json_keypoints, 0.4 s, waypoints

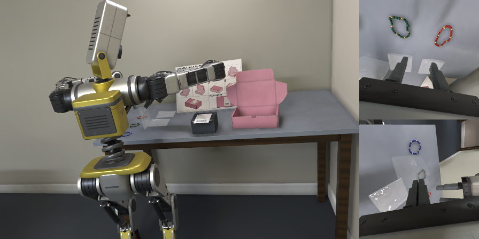R 365 -62 139, 9 70 -71, 9 70 71, 1. L 494 37 113, 6 -36 -93, 99 -11 11, 50. Base. Camera -1061 -486 571, 92 16 -35, 11 -98 -17
{"right": {"points": [354.6, -146.1, 224.4, 364.0, -69.5, 131.8, 365.9, -54.6, 146.8]}, "left": {"points": [486.1, 79.4, 225.3, 528.1, 32.7, 117.2, 459.0, 40.3, 109.7]}, "base": [0.0, 0.0, 0.000]}

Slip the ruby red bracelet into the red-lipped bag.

{"right": {"points": [354.7, -146.4, 224.0, 364.0, -69.3, 132.0, 365.9, -55.2, 146.2]}, "left": {"points": [546.2, 57.5, 206.0, 601.0, 49.4, 94.0, 532.7, 58.3, 81.8]}, "base": [0.1, 0.1, 0.000]}
